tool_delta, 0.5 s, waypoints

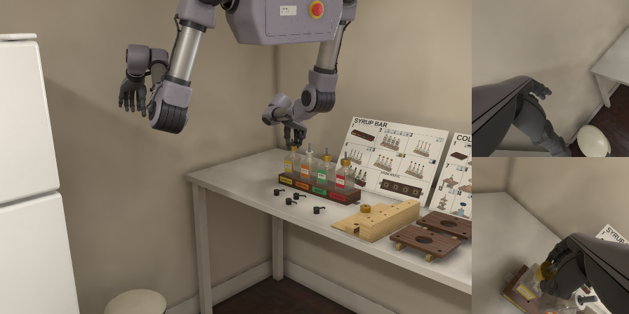R 223 535 1904, -1 100 0, 69 1 73, 29, tips 14 25 124, 23 70 125, 5 68 125, -12 43 55, -28 40 51. L -350 307 1619, 0 100 0, 43 0 -90, 96, tips 15 12 123, 26 -105 124, 5 -106 125, -16 -106 122, -40 -102 103. Base. Camera 703, -1 29 96, 100 4 0

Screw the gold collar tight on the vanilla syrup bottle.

R501499502499500616485t505525492i499486496m500491497r500500500l500500500 L500500499500500500500t500500500 B500500500
